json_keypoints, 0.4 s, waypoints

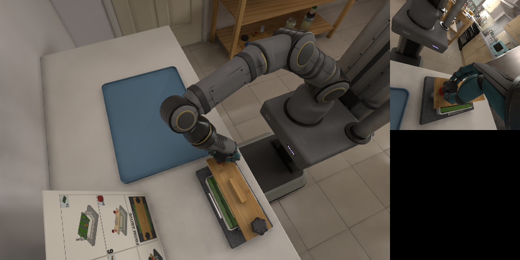R 472 86 133, 0 0 -100, -81 58 0, 31, tips 12 18 104, 20 61 105, 5 62 105. Base. Camera 630 265 674, -20 -45 -87, -92 39 1
{"arm": {"points": [472.5, 86.0, 253.1, 493.0, 70.8, 133.1, 451.6, 100.5, 133.1], "thumb": [12.3, 17.6, 104.3], "index": [20.4, 60.8, 105.1], "middle": [5.3, 61.6, 104.8]}, "base": [0.0, 0.0, 0.000]}

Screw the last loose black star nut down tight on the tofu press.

{"arm": {"points": [471.4, 85.6, 253.4, 471.9, 68.1, 133.4, 472.6, 103.4, 133.4], "thumb": [16.2, 52.3, 90.2], "index": [17.9, 41.6, 100.1], "middle": [4.3, 43.3, 98.8]}}
